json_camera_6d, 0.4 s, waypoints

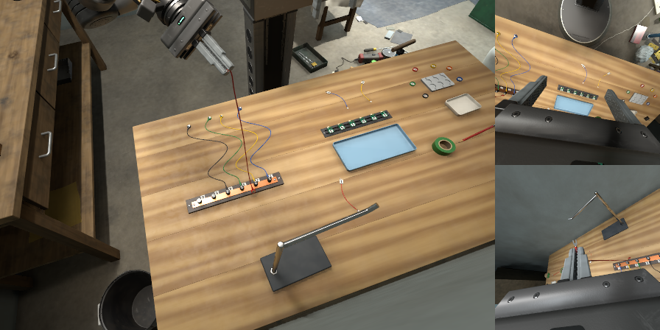R -43 -187 506, 66 75 4, -71 61 37, 3. L 250 -451 766, 4 50 87, 93 -35 15, 110. Base. Camera 771, -5 -50 -87
{"right": {"position": [-0.043, -0.187, 0.506], "rotation": [-0.248, 0.271, -0.930, -0.705, 0.607, 0.366], "gripper": 0.003}, "left": {"position": [0.250, -0.451, 0.766], "rotation": [-0.377, -0.795, 0.476, 0.925, -0.348, 0.152], "gripper": 0.110}, "base": [0.000, 0.000, 0.000]}

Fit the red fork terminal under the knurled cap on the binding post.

{"right": {"position": [-0.182, -0.249, 0.568], "rotation": [-0.262, 0.236, -0.936, -0.709, 0.611, 0.353], "gripper": 0.000}, "left": {"position": [0.250, -0.451, 0.766], "rotation": [-0.377, -0.794, 0.477, 0.925, -0.348, 0.152], "gripper": 0.110}, "base": [0.000, 0.000, 0.000]}
